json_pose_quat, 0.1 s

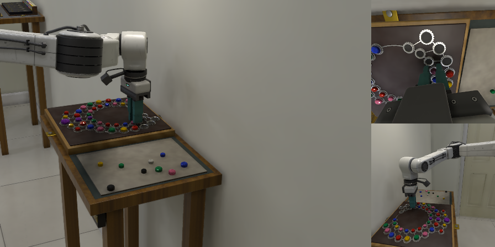R 855 -86 46, 0 0 -100, -9 -100 0, 16. Base. Camera 108 -1163 600, 61 69 -40, 76 -65 4
{"arm": {"position": [0.855, -0.086, 0.046], "rotation": [0.000, -0.999, 0.045, 0.001], "gripper": 0.016}, "base": [0.000, 0.000, 0.000]}

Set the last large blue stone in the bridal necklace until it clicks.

{"arm": {"position": [0.854, -0.100, 0.060], "rotation": [0.000, -0.999, 0.046, 0.000]}}
